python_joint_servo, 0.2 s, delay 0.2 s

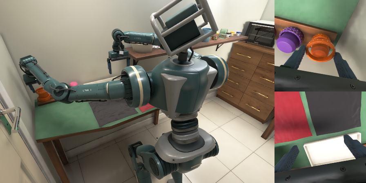R joints 109 -20 -84 61 -73 98 -104, 372 187 965, 0 0 -100, -13 99 0, 110. L joints 61 62 -23 47 58 -93 -20, 492 665 855, 29 3 -96, -16 99 -2, 70. Torso joints 256. Base. Camera -468 414 1374, 77 -32 -55, -37 -93 2
right.servo_j([1.909, -0.346, -1.474, 1.070, -1.279, 1.704, -1.823])
right.gripper.move(0.110)
left.servo_j([1.062, 1.090, -0.400, 0.813, 1.006, -1.617, -0.346])
left.gripper.move(0.070)
torso.move(0.256)
base.move(0.000, 0.000, 0.000)

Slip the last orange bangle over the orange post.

left.servo_j([1.228, 0.989, -0.464, 0.603, 0.906, -1.564, -0.429])
left.gripper.move(0.066)
